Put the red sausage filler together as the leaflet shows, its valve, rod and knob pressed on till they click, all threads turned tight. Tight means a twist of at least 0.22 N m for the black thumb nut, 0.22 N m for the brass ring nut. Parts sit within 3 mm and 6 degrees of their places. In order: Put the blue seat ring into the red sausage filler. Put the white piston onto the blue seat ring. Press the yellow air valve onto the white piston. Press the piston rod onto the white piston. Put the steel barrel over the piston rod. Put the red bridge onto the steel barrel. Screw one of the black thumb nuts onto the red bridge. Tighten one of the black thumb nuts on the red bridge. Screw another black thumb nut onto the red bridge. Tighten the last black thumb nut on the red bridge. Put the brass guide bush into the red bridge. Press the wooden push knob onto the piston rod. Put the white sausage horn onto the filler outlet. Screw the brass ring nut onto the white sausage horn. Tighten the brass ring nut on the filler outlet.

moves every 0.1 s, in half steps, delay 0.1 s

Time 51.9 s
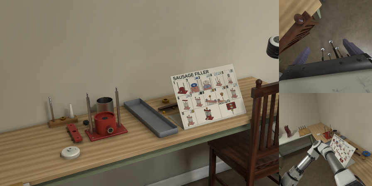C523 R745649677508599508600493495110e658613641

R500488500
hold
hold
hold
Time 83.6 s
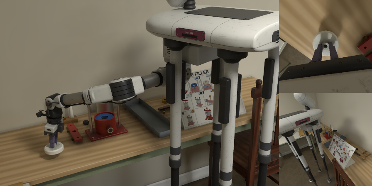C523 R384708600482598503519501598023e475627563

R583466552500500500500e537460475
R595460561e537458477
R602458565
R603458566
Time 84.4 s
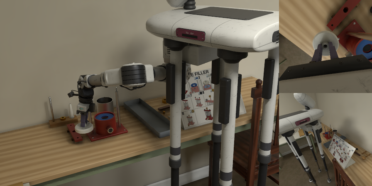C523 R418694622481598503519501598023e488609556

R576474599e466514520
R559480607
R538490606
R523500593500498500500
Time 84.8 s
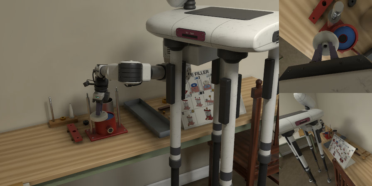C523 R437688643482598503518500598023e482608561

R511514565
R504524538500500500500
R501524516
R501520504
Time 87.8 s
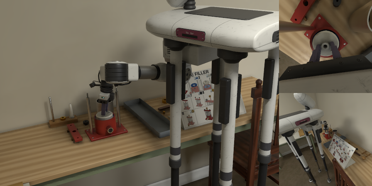C523 R440697658482598503518500598033e469612572

R497452506499502499500
R494442517497504497500
R490442550494516494500
R493452581490528493503
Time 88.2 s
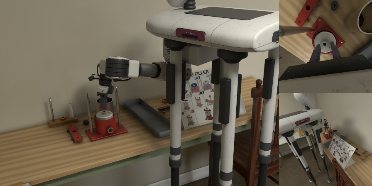C523 R440687661483599502521501598033e470607573

R528468599489532492500
R572482598490532490500e451498595
R603492589492528492500e451528586
R613498582493524490500e455532588
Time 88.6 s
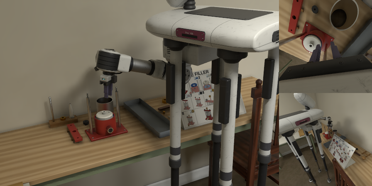C523 R448680680489599498542506590033e461604591

R617506575493524490500e463518596
R619510571493526490500
R624520562493528490500
R624530557494528489500
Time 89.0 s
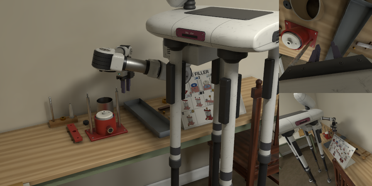C523 R470681694494600494556508583036e453609610

R623544547494530486500
R622552540494530486503
R620560532496530487500
R617566527496528487504
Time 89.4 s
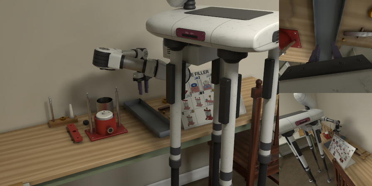C523 R498691705502599490574506567036e450614633

R609568521497526489500
R595566518497522489500e516560589
R566560510499516493500e511554559
R541556501500508494500
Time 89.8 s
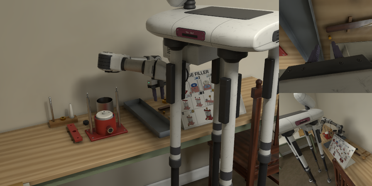C523 R520705709507599486585501553040e452624654

R520548497500504497500
R507538496
R503522497
hold
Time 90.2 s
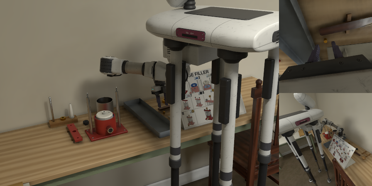C523 R523715709508599485586500550040e453631660

hold
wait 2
R500508497
R501518496
R501528496501500501500
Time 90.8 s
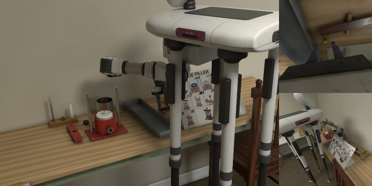C523 R523715709509599486586500550040e453632660

R501532496
R503530494
R503524494
R501520496
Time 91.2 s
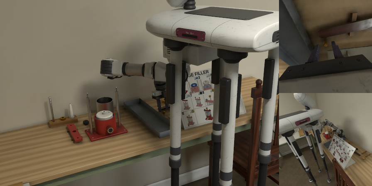C523 R524721708508599486586500550040e454635660

R501516499
R500510500
R500504500
hold
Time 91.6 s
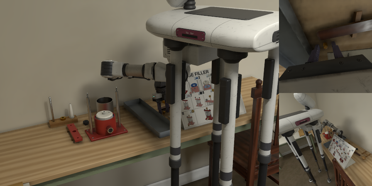C523 R524725707508599486586500550040e454637661

R500500500500500500460
hold
hold
hold
hold
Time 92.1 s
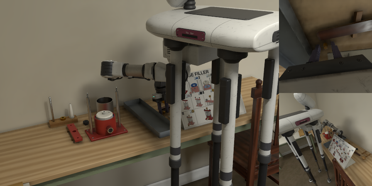C523 R524725707508599486586500550028e454637661

hold
R500498500
R500490500
R500480500
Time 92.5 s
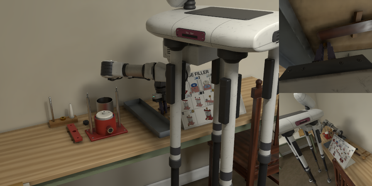C523 R524725707508599486586500550013e454637661

R500468500
R500462500
R500462500
R500470500
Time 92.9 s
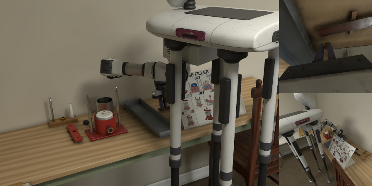C523 R524719707508599486586500550013e453634660

R500482500
hold
hold
hold
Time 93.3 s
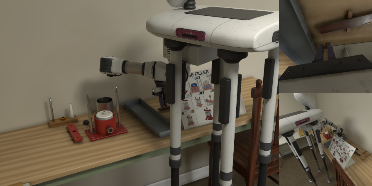C523 R524715707508599486586500550013e453631659

R492494497500496500500
R479484493500492500500
R460468486501486501500
R442454482501480501500
R425440476501472501500
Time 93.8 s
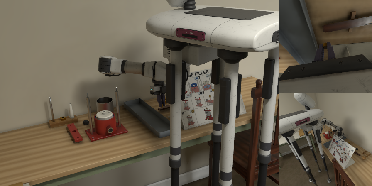C523 R520711706508599487584500555013e451629654

R412432472501466501500
R405426470501464501500e494458384
R402424470500464500500
R401424469500464500500
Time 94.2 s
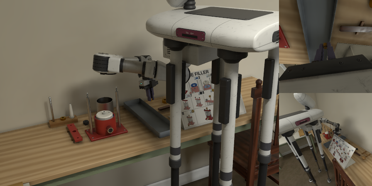C523 R503698700510599491569500572013e449619632

R402424468500464500500
R401424466499466501500
R401426466499466501500
R398434460500464500500e525482421
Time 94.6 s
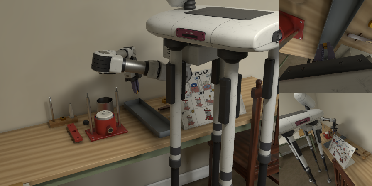C523 R483682693512599494549500587013e452611611

R397448451500460500500e528488421
R401474435499454499500
R409504427499450499500
R428540419500452497500
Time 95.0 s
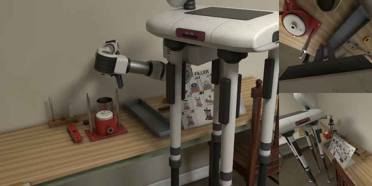C523 R462671683514599497523499597013e458608594

R446566418500458497500
R463574426499466499500
R472566441499474499500
R482556462500484500500
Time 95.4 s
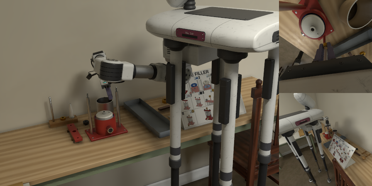C523 R450680669516599502495499600013e464613579

R489544480500490500500
R499532493
R499522499
hold
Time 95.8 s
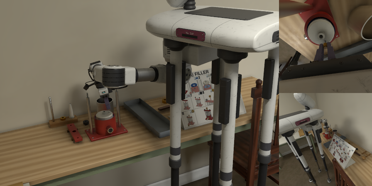C523 R447692661516599503483500599013e466617575

R500504500
hold
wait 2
R500502500
R500506500499500501500
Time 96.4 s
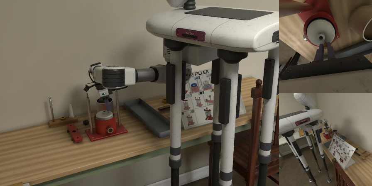C523 R447693661516599503483500599013e466618575

R503510500
R503510500
R500510500
R500512500
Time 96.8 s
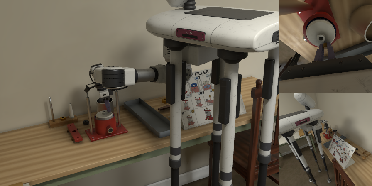C523 R447695661516599502483500599013e465618576

R500514500
R500516500
R500518500
R500522500
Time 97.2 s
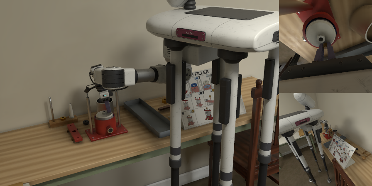C523 R447696661516599503483500599013e465619576

R500500500
hold
hold
hold
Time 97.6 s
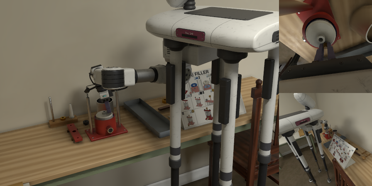C523 R447696661516599502483500599013e465619576

hold
hold
R500502500500500500510
hold
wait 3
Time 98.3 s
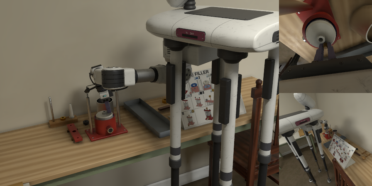C523 R447696661516599503483500599014e465619576

hold
R500486500
R499472501
R496454501501502501500
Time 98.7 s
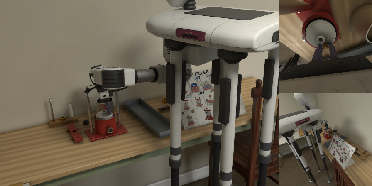C523 R447696661516599502483500599023e465619576

R489442503504508501503
R463432506510522504500
R438430514516538507505
R419436518520552511500
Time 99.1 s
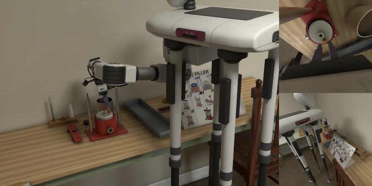C523 R445686662515599504487498599023e467614575

R411446521523562517507
R397460524523566520500
R384474528521566521500
R373488531520562523500
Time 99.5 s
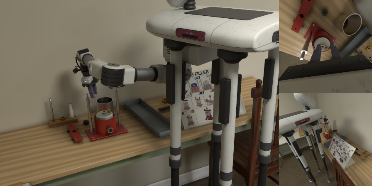C523 R426672666508599515532483593030e464617578

R367496531518558524504
R366504530516556524500
R366510530514556525500
R364514531514558528500
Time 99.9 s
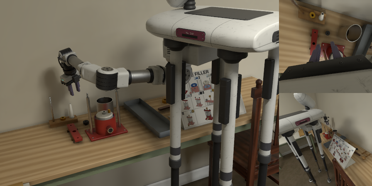C523 R403670672502597524566480572034e457624589

R368514530514558531504
R384514528511552531500
R404516526508542528500
R432526525506528520500
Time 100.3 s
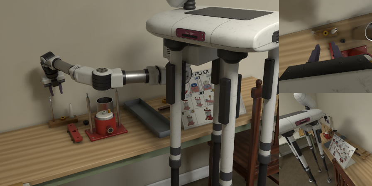C523 R373673678495593535594492534038e450630606

R456536524504516513500
R477538520501508507500
R490532516
R497520508
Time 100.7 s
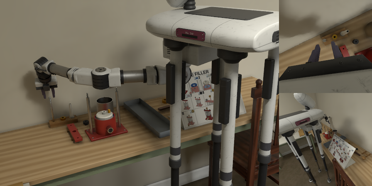C523 R363678683492592539598500520038e448634618

hold
hold
hold
hold
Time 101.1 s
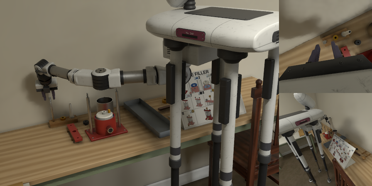C523 R363682684491592539598501520038e448635619

R499508504
R499518507
R499528510
R497530511
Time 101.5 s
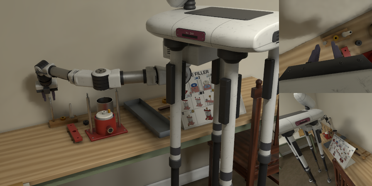C523 R362684685491592539598501520038e448636620

R497528511
R499524510
R499520507
R499516507
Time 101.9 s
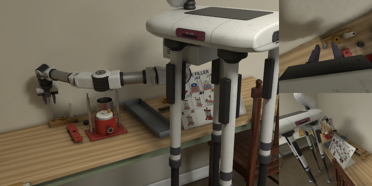C523 R362689687491592539598501520038e447638622

hold
hold
R500500500
R500500500500498500462
hold
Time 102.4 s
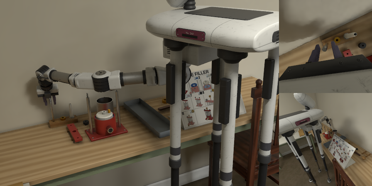C523 R362691688491592539598501520038e447639624

hold
hold
hold
hold
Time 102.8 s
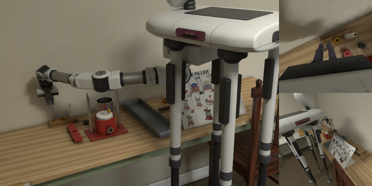C523 R362691688491592539598501521016e447639623

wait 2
R500494500
R500486500
R500470500
R500456500
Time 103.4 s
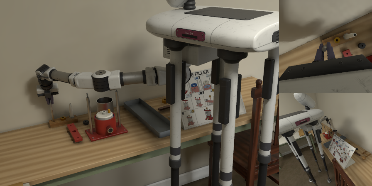C523 R362689688491592539598501521011e447639623

R500450500
R500458500
R500472500
hold
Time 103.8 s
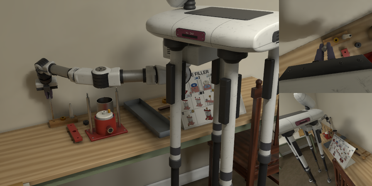C523 R362681688491592539598501521011e447634623

hold
hold
R514496494
R531488489
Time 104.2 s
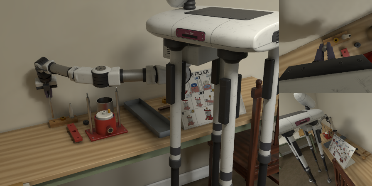C523 R362680688491592539598501520011e447634624

R557478477500498500500
R581470470500496500500
R605466460500494500500
R619460455500494497500
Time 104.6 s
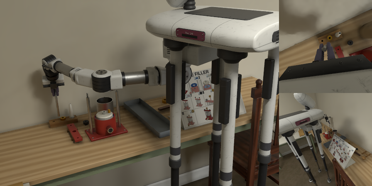C523 R375675683489592538597502523011e450633606

R626458453500494497500
R627456455500494497500
R626458456501494499500
R624456455501494499500
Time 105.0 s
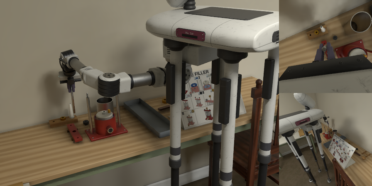C523 R397669675488592538596502527011e460629582

R626458453500494497500e564486419
R624458455500494497500
R616462458
R605468460499496499500
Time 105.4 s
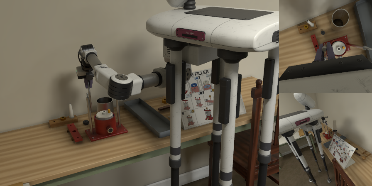C523 R425659664486592537595502532011e473625565

R578486470499496499500
R549506482
R523518492
R507518499
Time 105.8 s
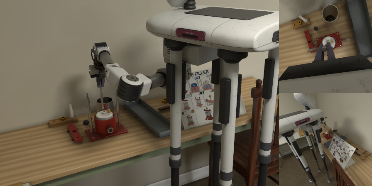C523 R440658659486592536594501534011e483623556

R500510500
R500504500
hold
hold
hold
